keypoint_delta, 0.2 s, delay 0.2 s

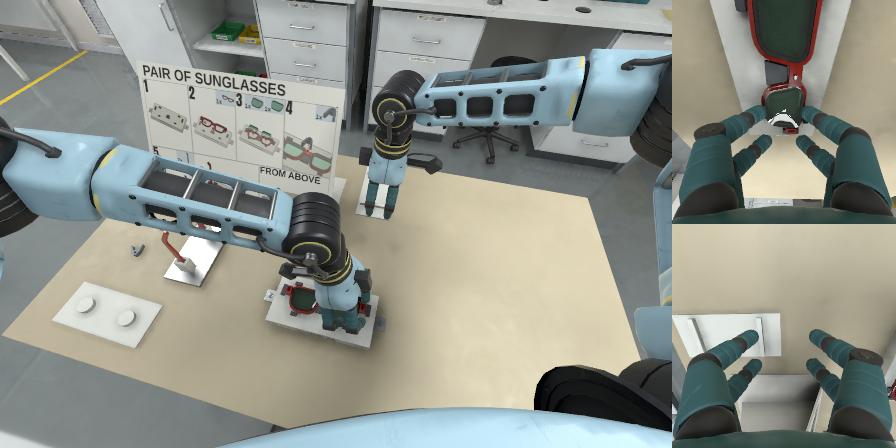R 95 459 391, 0 100 0, -24 0 -97, 52, tips 19 -34 131, 19 34 131, -19 34 131, -19 -34 131. L 29 489 171, 25 96 -8, 25 1 97, 35, tips 18 25 131, 19 -26 131, -19 -22 130, -19 22 130. Base. Camera 535, 0 81 58, 100 0 0

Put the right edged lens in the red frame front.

R500500500501500504499500496t500500500i500500500m500500500r500500500 L501501500500500505498500496t500503500i500497500m500497500r500503500 B500500500
